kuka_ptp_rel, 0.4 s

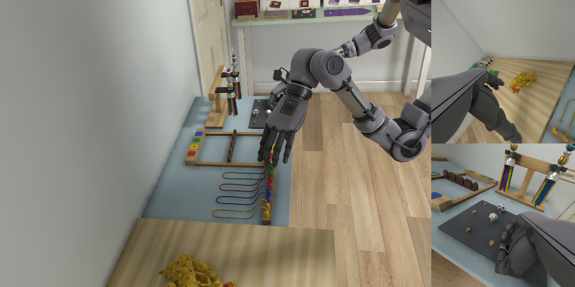R joints -14 35 91 51 -39 8, 404 -433 7, 3 34 -94, 99 -16 -3, 11, tips 15 28 108, 23 65 109, 5 44 75, -11 41 66, -27 38 59. L joints 30 8 115 160 111 -147, 560 266 330, 9 0 -100, -67 -74 -7, 96, tips 15 12 123, 26 -105 124, 5 -106 125, -16 -106 122, -40 -102 103. Torso joints 599. Base. Camera 711 1066 934, 0 -82 -58, -99 8 -11

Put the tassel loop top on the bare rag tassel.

R: PTP_REL {A1 0.05, A2 -0.22, A3 -0.17, A4 -0.07, A5 0.05, A6 -0.19}
R: GRIP(7.0)
R: SET_thumb({thumb_x 0.4, thumb_y 4.1, thumb_z 0.9})
R: SET_index({index_x -0.8, index_y -4.2, index_z 0.9})
